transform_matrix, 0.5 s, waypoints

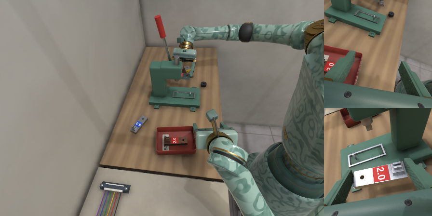R 628 -199 82, 4 83 -56, 100 -5 0, 92. L 475 136 132, 20 -82 -54, -97 -24 0, 80. Base. Camera 505 524 645, 21 -64 -74, -97 -24 -7
right matrix: 0.029 0.999 0.037 0.628 0.554 -0.047 0.831 -0.199 0.832 -0.004 -0.555 0.082; gripper: 0.092
left matrix: 0.135 -0.970 0.201 0.475 -0.526 -0.242 -0.815 0.136 0.840 0.004 -0.543 0.132; gripper: 0.080
base: 0.000 0.000 0.000

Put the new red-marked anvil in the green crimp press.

right matrix: -0.047 0.996 -0.076 0.608 0.555 0.090 0.827 -0.191 0.831 -0.003 -0.557 0.083; gripper: 0.082
left matrix: 0.135 -0.970 0.201 0.474 -0.526 -0.242 -0.815 0.136 0.840 0.004 -0.543 0.132
